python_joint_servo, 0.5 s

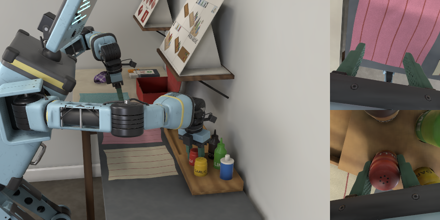R joints 127 35 -104 80 96 -73 8, 625 -207 57, 12 9 -99, 60 -80 0, 41. L joints 143 59 -99 137 -85 87 -103, 392 231 147, 18 1 -98, 0 -100 -1, 66. Torso joints 353. Base. Camera 259 -1632 798, 16 92 -35, 99 -17 1
right.servo_j([2.215, 0.605, -1.807, 1.397, 1.672, -1.266, 0.134])
right.gripper.move(0.041)
left.servo_j([2.489, 1.033, -1.728, 2.393, -1.491, 1.513, -1.794])
left.gripper.move(0.066)
torso.move(0.353)
base.move(0.000, 0.000, 0.000)

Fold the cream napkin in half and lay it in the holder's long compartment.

right.servo_j([2.214, 0.605, -1.808, 1.398, 1.671, -1.264, 0.135])
right.gripper.move(0.062)
left.gripper.move(0.050)
